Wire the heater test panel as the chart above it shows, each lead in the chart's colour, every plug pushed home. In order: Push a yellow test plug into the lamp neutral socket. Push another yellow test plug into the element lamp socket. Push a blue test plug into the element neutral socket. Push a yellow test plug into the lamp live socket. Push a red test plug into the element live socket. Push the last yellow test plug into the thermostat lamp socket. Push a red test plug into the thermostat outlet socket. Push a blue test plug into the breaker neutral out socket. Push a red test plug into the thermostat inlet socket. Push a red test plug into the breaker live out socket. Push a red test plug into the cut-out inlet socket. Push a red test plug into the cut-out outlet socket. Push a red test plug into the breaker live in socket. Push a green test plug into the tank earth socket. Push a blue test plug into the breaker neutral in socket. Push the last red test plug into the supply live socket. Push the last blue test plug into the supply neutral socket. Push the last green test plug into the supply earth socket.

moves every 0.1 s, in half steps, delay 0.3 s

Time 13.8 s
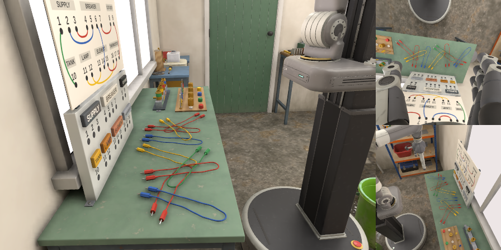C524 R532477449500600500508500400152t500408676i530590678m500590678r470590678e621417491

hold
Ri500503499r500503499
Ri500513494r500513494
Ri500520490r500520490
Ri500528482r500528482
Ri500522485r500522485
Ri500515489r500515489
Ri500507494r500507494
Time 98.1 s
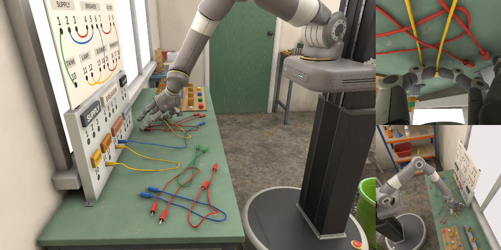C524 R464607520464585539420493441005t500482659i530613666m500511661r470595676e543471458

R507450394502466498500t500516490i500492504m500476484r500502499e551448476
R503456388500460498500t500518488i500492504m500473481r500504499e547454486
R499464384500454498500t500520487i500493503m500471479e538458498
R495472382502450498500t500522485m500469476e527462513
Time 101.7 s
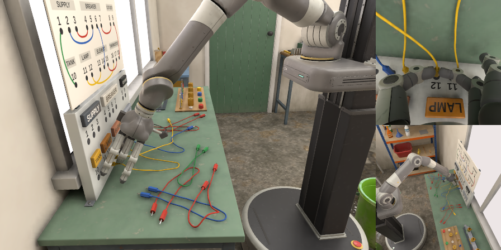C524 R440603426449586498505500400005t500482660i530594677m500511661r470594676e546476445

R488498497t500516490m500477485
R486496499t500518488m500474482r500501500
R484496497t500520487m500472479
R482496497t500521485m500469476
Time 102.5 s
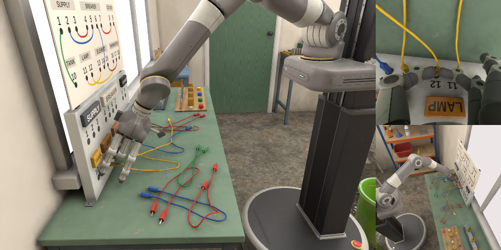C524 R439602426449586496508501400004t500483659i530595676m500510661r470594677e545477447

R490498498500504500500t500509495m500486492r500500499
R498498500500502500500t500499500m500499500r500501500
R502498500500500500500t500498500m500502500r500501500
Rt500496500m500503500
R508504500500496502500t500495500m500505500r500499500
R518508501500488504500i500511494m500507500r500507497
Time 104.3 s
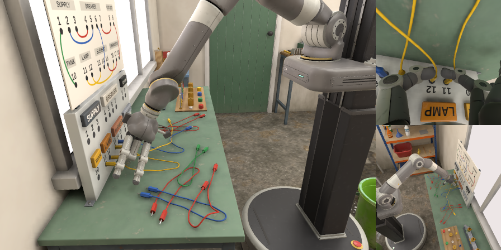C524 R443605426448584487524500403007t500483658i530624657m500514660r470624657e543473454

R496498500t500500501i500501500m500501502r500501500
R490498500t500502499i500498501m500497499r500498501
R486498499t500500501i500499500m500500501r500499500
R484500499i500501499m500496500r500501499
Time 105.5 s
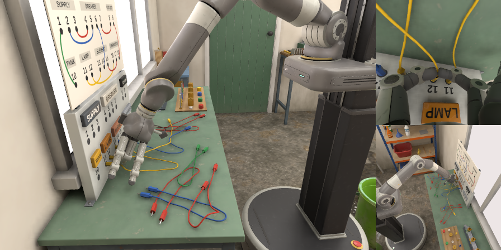C524 R440605426448584488523500403000t500486656i530623659m500507659r470621660e541476455

Ri500493505m500474482r500493505
R478492497t500512494i500497502m500479486r500498502
R482494497t500501499i500505496m500494496r500506495
R488492497t500491503i500512491m500510502r500513490
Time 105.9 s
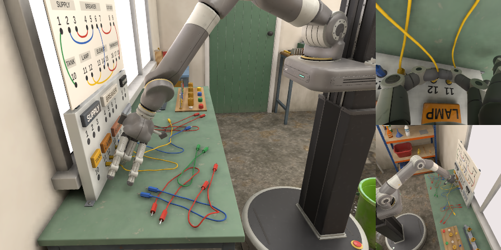C524 R440605426448584487524500403000t500488655i530613666m500507657r470612667e541476455

R498492498t500488504i500512491m500515503r500512490
R510488498t500487504m500516503r500508493
R522482499t500488503m500514502
R530470501t500493501m500506501
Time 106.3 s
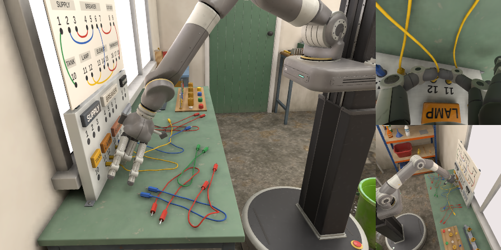C524 R440605426447584487524500403006t500484656i530622659m500513658r470621660e542475455

R530454499t500499500m500499500
R530442503t500502500
R527436513500502498500t500503500
R525444533500504498500
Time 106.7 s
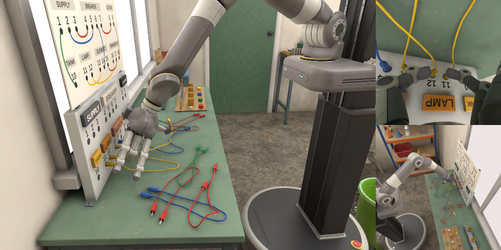C524 R445598425447584487524500403028t500473658i530625657m500525661r470624657e546467454

R520462555500508498500
R514482583498510498500
R511500607498512498500
R509510622498514498500
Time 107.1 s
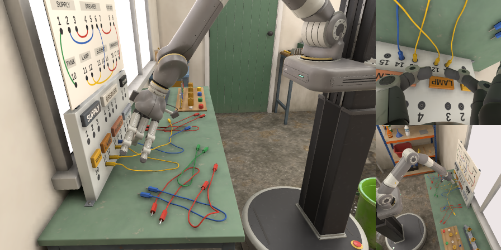C524 R451586432447584489521500402022t500476658i530625657m500522660r470624657e553456459

R508516626496516500500
R510516629496516500500
R510516629498516498500
R508516630498516498500
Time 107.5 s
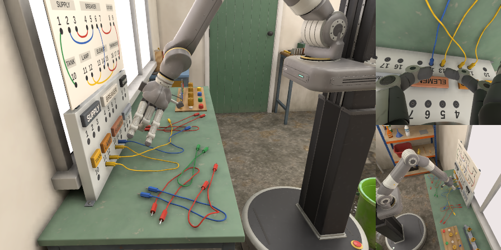C524 R454588458446584493510498401022t500476658i530625657m500522660r470624657e551451472

R508518626496516498500
R509522621496516500500
R507526608498514500500
R504532584498510500500
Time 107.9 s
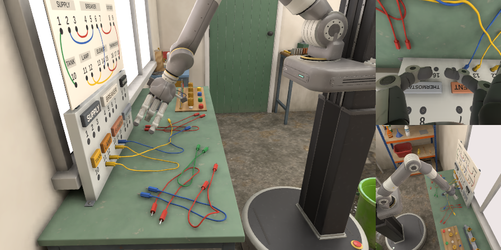C524 R456591487447585497498495400022t500476658i530625657m500522660r470624657e549451490

R499532560498506500500
R498530536500504500500
R497524514e488520509
R498514502
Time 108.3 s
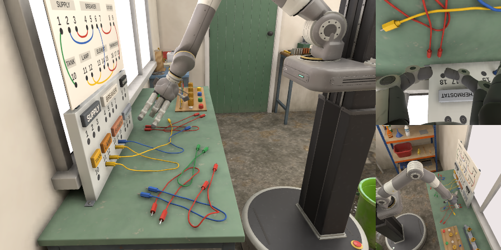C524 R458598506447585500490493401022t500476658i530625657m500522660r470624657e546455503

hold
R500500500
hold
hold
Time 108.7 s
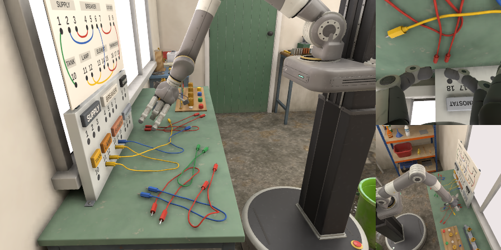C524 R457602508446584500489494401022t500476658i530625657m500522660r470624657e544458504

R494512502500504500500
R484530501500508500500
R480544499500510500500
R480548501500508500500
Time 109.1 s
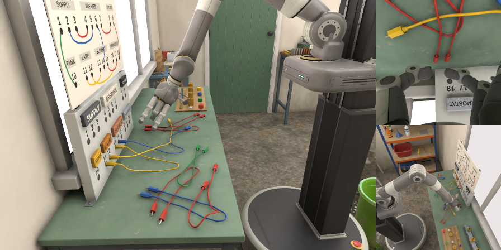C524 R457603508446584501488494401022t500476658i530625657m500522660r470624657e544459503

R486540501500504500500
R492528504500502500500
R496516502
R498510500m500501502
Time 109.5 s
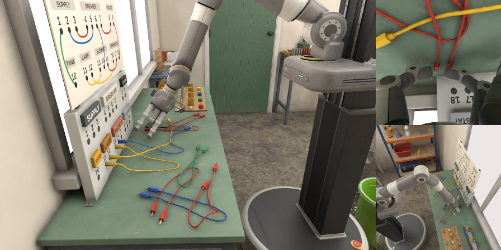C524 R452612509447585504482493402021t500476658i530625657m500521659r470624657e538468500

Rt500503500m500498502
Rt500504499m500498502
Rt500505499m500498502
Rt500505500m500498503
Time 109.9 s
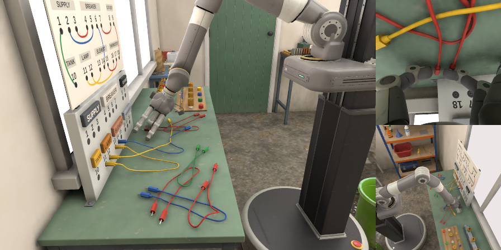C524 R452613509447584503482493402018t500477658i530625657m500518658r470624657e537469501

Rt500504500m500498503
Rt500504500
Rt500504500m500498502
Rt500500499m500501501
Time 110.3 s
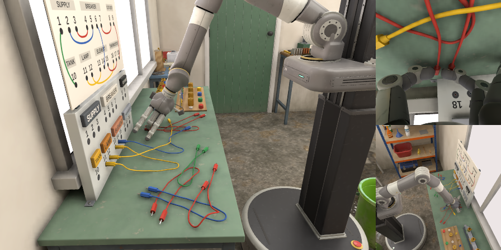C524 R452613509447584503482493402008t500482658i530625657m500514658r470624657e537469500

Rt500507495i500498502m500489495r500496504
Rt500514490i500494505m500479487r500493506
Rt500519487i500492507m500474482r500493506
Ri500492506m500476484r500492506
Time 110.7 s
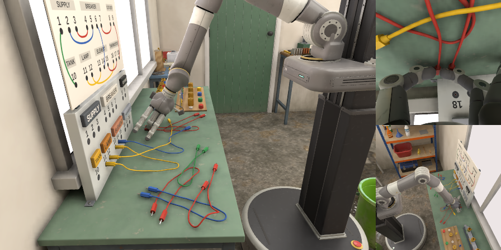C524 R452613509447584503482493402006t500483658i530624657m500512658r470624657e537469500

Rt500521486i500492506m500477487r500492506
Rt500518489i500492506m500481491r500492506
Rr500492505
Rt500518488i500492506m500479489r500492505
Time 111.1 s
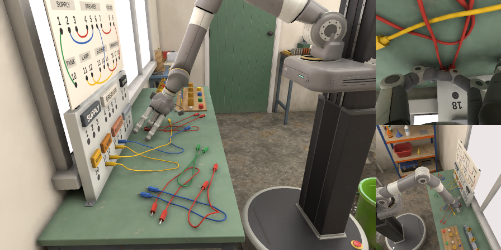C524 R452614508447585503482492402000t500487657i530621660m500505652r470615665e537469501

Rr500492505
Rt500519487i500492506m500478487r500492505
R500500500500500500500
Rr500497501
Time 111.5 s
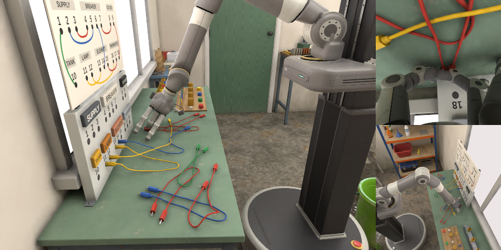C524 R452613508447585503482492402000t500487658i530619662m500505654r470605671e537469501

Ri500492506r500499500
Rt500518486i500492506m500479486r500499500
Rr500497501
Rt500517487i500494504m500480486
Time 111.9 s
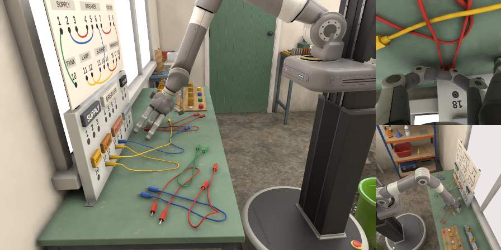C524 R452613508447585502482491402000t500487658i530616664m500505655r470599675e537469503

R500496502t500511490i500498502m500488491r500504498
R500488502t500497497i500502498m500505500r500517490
R500484502t500486501i500505496m500519505r500521487
R500484500t500485500i500510492m500521506r500519487
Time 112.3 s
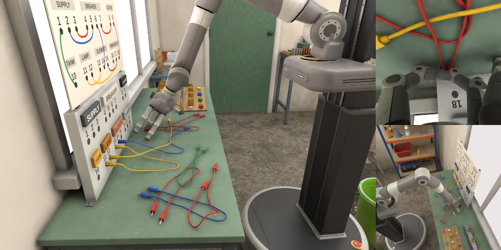C524 R452613508447585502482490402000t500487658i530615665m500505655r470597675e538468503

R506486498502496498500t500489501i500509493m500516505r500514489
R514488499500492494500t500495500m500506502
R520490501500490490500t500499500
R526496501503486488500t500501500i500501499m500499500
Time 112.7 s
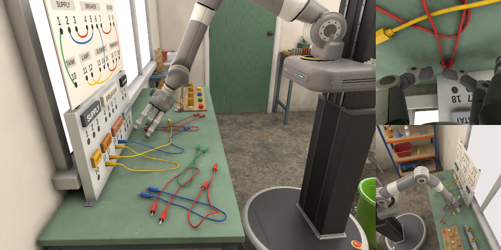C524 R452609508447585502483492402025t500475658i530623659m500523659r470620661e539466502

R528500497501484488500m500499500
R528500497501484488500m500499500
R524498501500488490500t500501500m500499500
R516498499500492494500m500499500
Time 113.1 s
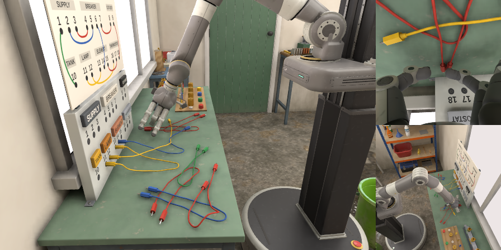C524 R458608508454589498493494400026t500474657i530623658m500524660r470624657e542463509

R508500498500496496500t500501500
R504500500500498498500t500502500m500499500
hold
Rt500501500
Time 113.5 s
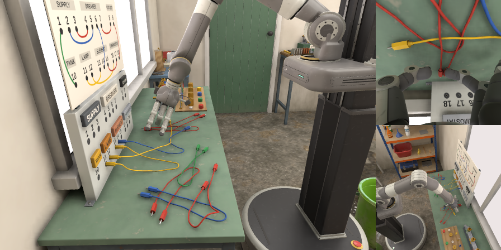C524 R462608507459591496499495400024t500475658i530623658m500523660r470624657e544462513

hold
hold
R498508500i500501499m500499500
R498518500t500503499i500499500m500495498r500497503
R496524500t500501499i500501499m500498499r500500501
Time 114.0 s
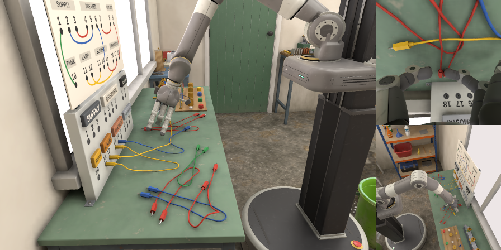C524 R462608508459591495500495400023t500476658i530623658m500522660r470624657e544462514

R496524500t500504499i500499500m500494498r500495504
R498522500t500499501i500505496m500502502r500501499
R498518500t500499501r500502498
Ri500503497r500503497
